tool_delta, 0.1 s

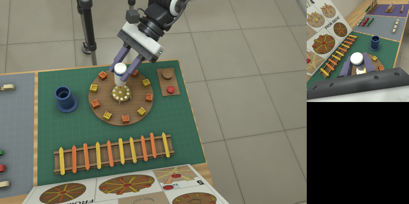R -22 548 343, -54 58 -62, -75 0 66, 31. Camera 694, 11 90 43, 99 -12 0

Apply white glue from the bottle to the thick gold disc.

R532520510500500500496
